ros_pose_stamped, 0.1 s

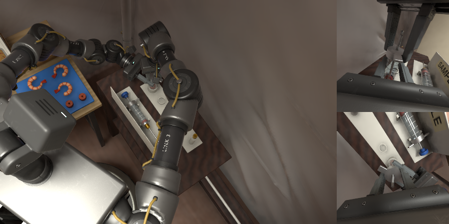R 581 31 130, 0 0 -100, -73 68 0, 42. L 581 30 91, 1 -99 -10, -100 -1 0, 32. Base. Camera 70 -240 1248, 35 12 -93, 55 -83 10
right_pose: {position: {x: 0.5807, y: 0.0313, z: 0.1298}, orientation: {x: -0.401, y: 0.916, z: 0.000, w: 0.000}}
right_gripper: {position: 0.0416}
left_pose: {position: {x: 0.5806, y: 0.0303, z: 0.0908}, orientation: {x: 0.526, y: -0.524, z: 0.475, w: 0.472}}
left_gripper: {position: 0.0319}
base: {forward: 0.0000, left: 0.0000, turn_left: 0.000}

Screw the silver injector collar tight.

right_pose: {position: {x: 0.5807, y: 0.0313, z: 0.1286}, orientation: {x: -0.401, y: 0.916, z: 0.001, w: 0.000}}
right_gripper: {position: 0.0566}
left_pose: {position: {x: 0.5810, y: 0.0306, z: 0.0905}, orientation: {x: 0.526, y: -0.524, z: 0.475, w: 0.472}}
left_gripper: {position: 0.0460}
